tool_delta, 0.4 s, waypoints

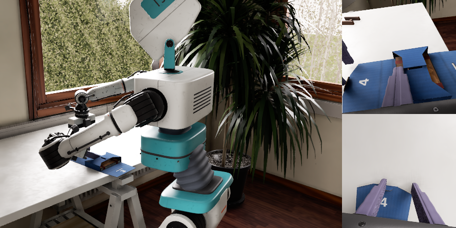R -415 671 1693, -3 100 2, 59 0 80, 56. L -326 665 1577, 50 53 69, 81 1 -59, 0. Base. Camera 695, 1 28 96, 100 -2 0

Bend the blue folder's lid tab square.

R493500510500497500500 L490502504500496499500 B500500500
